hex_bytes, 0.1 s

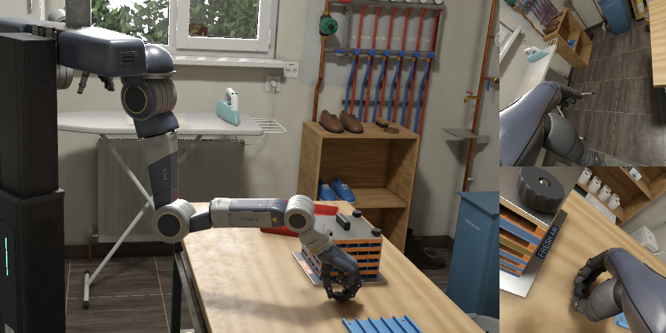R 258 724 1450, 0 100 0, 100 0 9, 18, tips 14 31 124, 23 62 125, 6 65 126, -10 43 56, -22 42 51. L -466 382 2100, 0 100 0, -67 0 -74, 96, tips 15 12 123, 21 -106 124, 4 -106 125, -13 -107 122, -28 -104 102. Base. Camera 746, 2 28 96, 100 -6 0

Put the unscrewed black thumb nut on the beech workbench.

80480B816800800800F768007DA80D80580E80780282380D800800800800800800800800800800800800000800800800800800800800800800800800800800800800800800800
